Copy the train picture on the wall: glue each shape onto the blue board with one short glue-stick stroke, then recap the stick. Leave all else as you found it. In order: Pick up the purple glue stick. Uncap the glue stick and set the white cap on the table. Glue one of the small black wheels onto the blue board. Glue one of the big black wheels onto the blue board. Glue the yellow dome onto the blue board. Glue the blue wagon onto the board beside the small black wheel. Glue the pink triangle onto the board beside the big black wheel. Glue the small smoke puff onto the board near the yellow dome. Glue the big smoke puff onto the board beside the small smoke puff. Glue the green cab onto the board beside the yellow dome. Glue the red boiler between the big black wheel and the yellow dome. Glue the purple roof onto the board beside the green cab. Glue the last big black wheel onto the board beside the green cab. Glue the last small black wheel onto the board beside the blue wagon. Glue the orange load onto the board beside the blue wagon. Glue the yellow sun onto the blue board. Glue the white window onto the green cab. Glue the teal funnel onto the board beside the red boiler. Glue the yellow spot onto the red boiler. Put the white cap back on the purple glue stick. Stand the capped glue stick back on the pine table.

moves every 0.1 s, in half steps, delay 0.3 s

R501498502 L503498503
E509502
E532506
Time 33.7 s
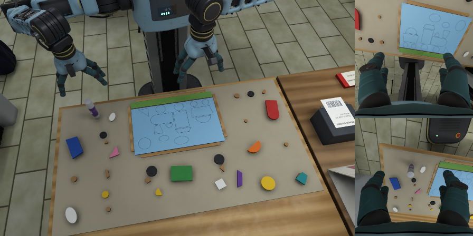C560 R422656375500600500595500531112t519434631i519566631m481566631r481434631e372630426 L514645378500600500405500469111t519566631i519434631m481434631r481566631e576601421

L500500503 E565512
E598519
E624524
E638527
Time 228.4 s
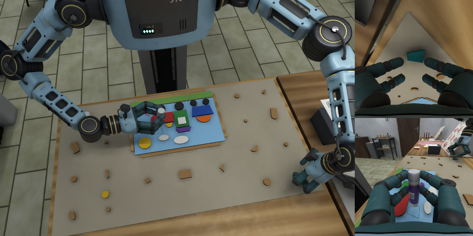C560 R482677357593517532533500405017t519484631i519517630m481517631r481484630e375646387 L595696312485598513437500423032t519524609i519476609m481476609r481524609e595617377

R500510500 L491498505
R498522500 L485500508
R498532500500502500500 L487512508498500498500
R498534502 L493524505
R500530502 L497526504
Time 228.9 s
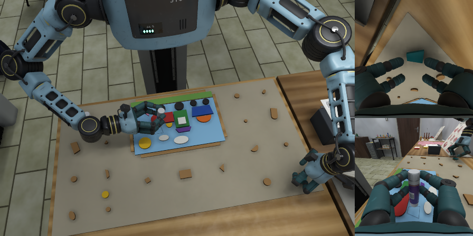C560 R482677357593517532533500405017t519484631i519517630m481517631r481484630e375646387 L594696312485598512436500423032t519524609i519476609m481476609r481524609e595617377

R498522502500500500500 L500520502t500495500i500505500m500505500r500495500
R488512500
R476504498 Lt500495500i500505500m500505500r500495500
R476492498 Lt500501500i500499500m500505500r500495500
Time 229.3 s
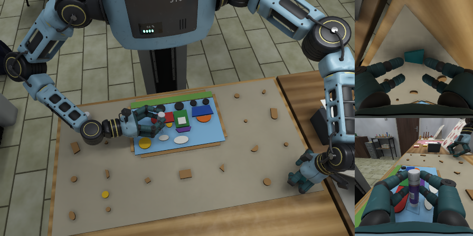C560 R482683356593517531532500405017t519484631i519517630m481517631r481484630e377649388 L593699312486598512437500423032t519524609i519476609m481476609r481524609e595618378

R486482500 Lt500501500i500499500m500505500r500495500
R494474501 Lm500505500r500495500
R494472501 Lm500505500r500495500
R472468497 Lm500505500r500495500
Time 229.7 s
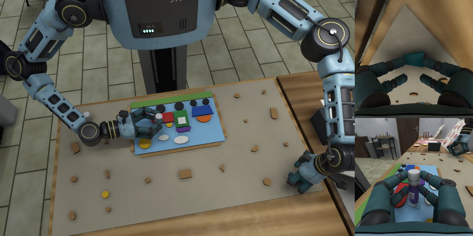C560 R479684356593517531532500405017t519484631i519517630m481517631r481484630e376648389 L593701312486598512436500423025t519520609i519479609m481481609r481519609e594619377

R444466493e467452501 Lm500505500r500495500
R411470489e459432505 Lm500505500r500495500
R390476488 Lm500505500r500495500
R399482487 Lm500505500r500495500
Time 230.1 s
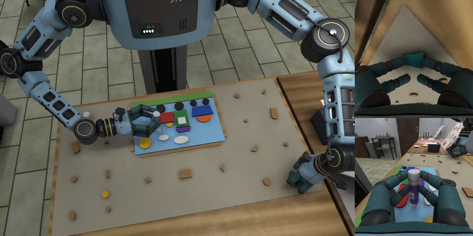C560 R477679356593517531532500405017t519484631i519517630m481517631r481484630e373645389 L593701312486598512436500423027t519522609i519478609m481487609r481513609e594619377

R424488492 Lm500505500r500495500
R458492495 Lt500498499i500502499m500501499r500499499
L500498502t500497498i500504498m500502497r500498497
R496498501 Lm500501497
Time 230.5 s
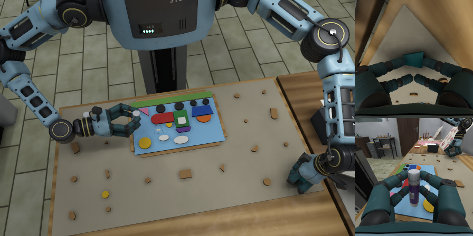C560 R460675353593518531531500405017t519484631i519517630m481517631r481484630e366632390 L593701312486598512436500423027t519522609i519478609m481492609r481507609e594619377

Lt500497499i500504499m500502498
L500496502r500498499
Lt500498500
L500496502
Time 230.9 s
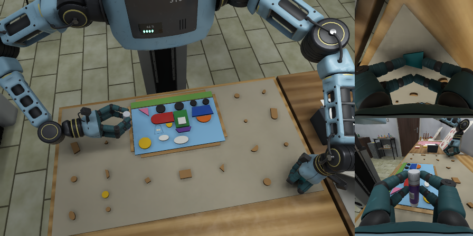C560 R455674352593517531532500405017t519484631i519517630m481517631r481484630e364628391 L592701312486598512436500423025t519520608i519479608m481493608r481506608e594619377

L500494502m500503499
L497482504t500498499r500497499
L493470505
L471458514500494500500
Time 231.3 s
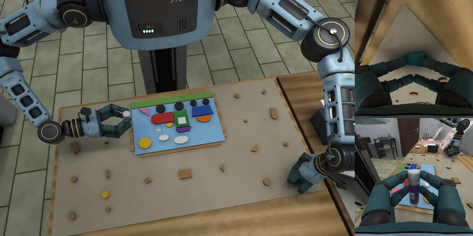C560 R455674353593517531532500405017t519484631i519517630m481517631r481484630e365628391 L593700312486598512436500423022t519519608i519481608m481493608r481506608e595618377

L446452522500488500500
L411458534500482500500
Rt499523489i501466480m501463476r501536477 L385468544500478500500
L372482550500474500500
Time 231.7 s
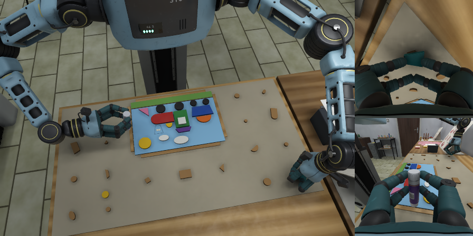C560 R455674352593517531532500405017t519484631i519517630m481517631r481484630e365628391 L591696313486598512437500422022t519519608i519481609m481493608r481506609e597616379

L368490551500474500500
L368496551500472500500
L364498551500472502500e492496489
L362500552502472502500e483496477
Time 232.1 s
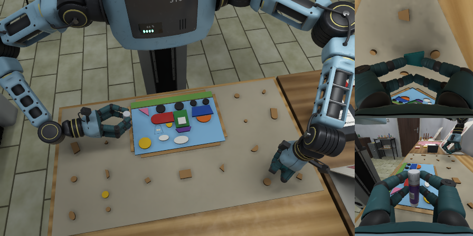C560 R455674353593517531532500405017t518484631i519517630m481517631r481484630e365628391 L573690319486599509447500415022t519519608i519481609m481493608r481506609e601612384

L359500554502472502500e477496468
L364500553502472502500
L368500551500472502500
L368498551500472502500
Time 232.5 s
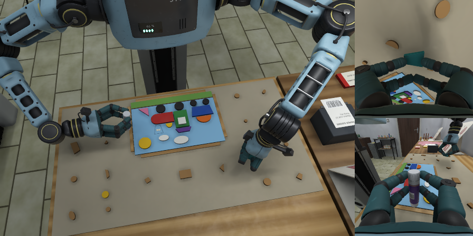C560 R455674353593517531532500405017t518484631i519517630m481517631r481484630e365628391 L550690328485599506462500407022t519519608i519481609m481493608r481506609e601611383

L366500553500472502500
L368498551500474502500
L370500550499474504500
L370500550499474504500e414512443
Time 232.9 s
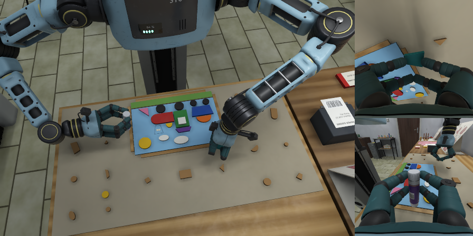C560 R455674352593517531532500405017t518484631i519517630m481517631r481484630e364629391 L526690337484599503479500402022t519519608i519481609m481493608r481506609e594611376

L368504551499472504500
L370512550502472502500
L377522549501474504500
L396526540499478504500
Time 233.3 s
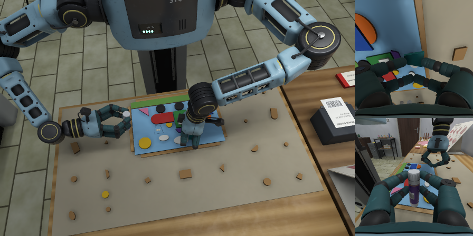C560 R455674352593517531532500405017t518484631i519517630m481517631r481484630e365629391 L502690345483599500495500400022t519519608i519481609m481493608r481506609e582614366

L422524532499484504500
L456514519500490502500
L482506509
hold
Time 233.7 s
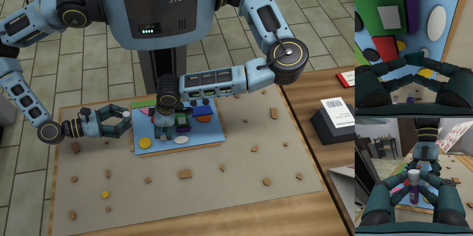C560 R455674352593517531532500405017t518484631i519517630m481517631r481484630e365629391 L480693353482598498511500401022t519519608i519481609m481493608r481506609e563619358

hold
hold
hold
hold
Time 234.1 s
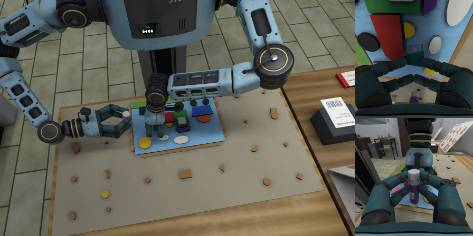C560 R455674353593517531532500405017t518484631i519517630m481517631r481484630e365629391 L474695355482598497515500401022t519519608i519481609m481493608r481506609e558621357

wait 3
L504512503501500494500
L504522503504500490500
L502526502
L502522502
L502518502500500498500
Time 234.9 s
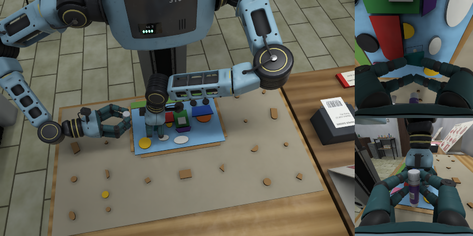C560 R455674353593517531532500405017t518484631i519517630m481517631r481484630e365629391 L474696355483599498515500401022t519519608i519481609m481493608r481506609e558621357

L502514502
L502510502
L502508502
L502506502
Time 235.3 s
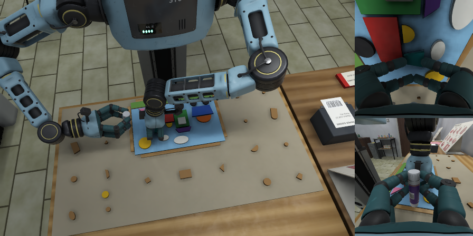C560 R455674352593517531532500405017t518484631i519517630m481517631r481484630e365629391 L474700355486599499515501401022t519519608i519481609m481493608r481506609e555623357

hold
hold
L502502500i500501500m500501499r500499499
L502500500t500500501i500500501m500501500r500501500
